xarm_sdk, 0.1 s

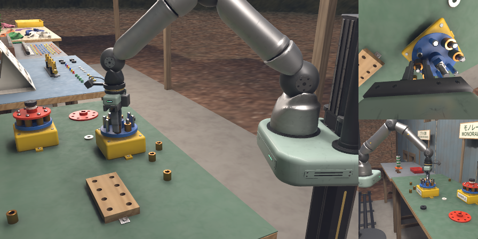R 613 -53 103, 0 0 -100, -15 -99 0, 22. Base. Camera 434 1013 527, -3 -94 -35, -100 3 0
arm.set_servo_cartesian([612.6, -53.1, 102.7, -180.0, -0.1, -8.7])
arm.set_gripper_position(173)
base.move(0.0, 0.0, 0.0)

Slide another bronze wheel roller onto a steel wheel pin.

arm.set_gripper_position(289)
